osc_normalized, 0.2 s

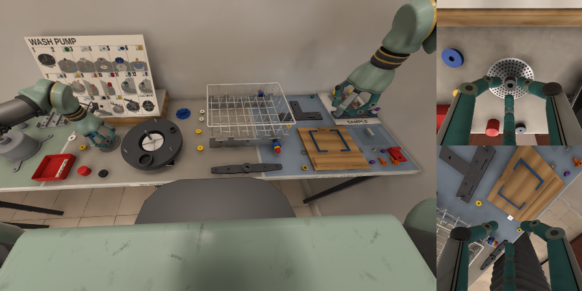R 439 -428 211, -3 -1 -100, -99 -12 3, 45, tips 0 -30 146, 26 16 146, -26 16 146. L 475 478 29, -1 0 -100, 51 -86 -1, 32, tips 0 24 147, 21 -12 147, -21 -12 147. Base. Camera 95 -2 558, 53 -2 -85, -4 -100 0

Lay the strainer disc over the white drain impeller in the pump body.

[0.000, 0.000, 0.000, 0.000, 0.000, 0.000, 0.37, 0.000, 0.000, 0.000, 0.000, 0.000, 0.000, 0.000, 0.000, 0.000, 0.000, -0.004, -0.038, 0.000, 0.000, 0.000, 0.55, 0.000, 0.000, 0.000, 0.000, 0.000, 0.000, 0.000, 0.000, 0.000, 0.000, 0.000, 0.000]
